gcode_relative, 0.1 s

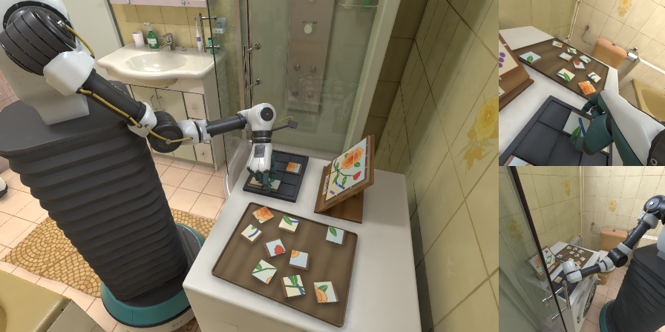R 459 -347 29, 16 -18 -97, -75 -67 0, 29, tips 15 16 124, 15 74 125, 6 45 62, -10 43 56, -22 42 51. Base. Camera 108 -892 674, 34 67 -66, 88 -48 -4

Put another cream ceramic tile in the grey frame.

G91 G1 X-0.1 Y0.1 Z-0.5 A0.0 B0.0 C0.0 S29.6
M100 (thumb) 0.0 -3.7 -0.1
M100 (index) -0.1 3.7 0.0
